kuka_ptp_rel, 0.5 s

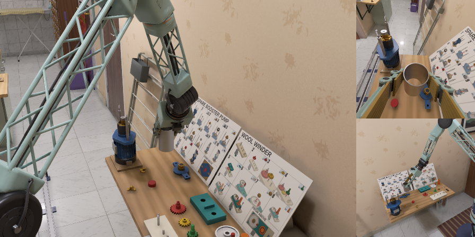R joints 16 41 115 102 33 35, 889 -58 236, 58 39 -72, 56 -83 0, 67. Torso joints 156. Base. Camera -425 -557 913, 87 29 -40, 32 -95 0

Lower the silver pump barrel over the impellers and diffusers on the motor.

PTP_REL {A1 -6.41, A2 -3.17, A3 -7.51, A4 -11.13, A5 -4.51, A6 19.54}
GRIP(58.9)
